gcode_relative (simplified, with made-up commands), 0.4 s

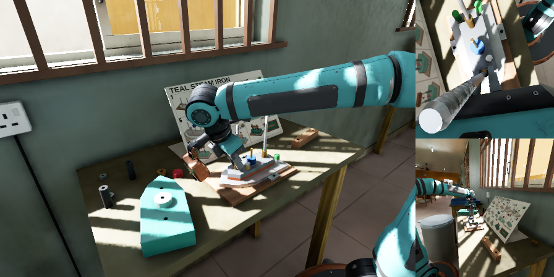R 398 266 70, 3 -44 -90, -100 -7 0, 16. Camera -101 584 448, 82 -37 -44, -43 -90 -5

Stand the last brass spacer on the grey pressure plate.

G91 G1 X0.1 Y-0.6 Z-0.1 A0.0 B0.1 C-0.5 S27.9
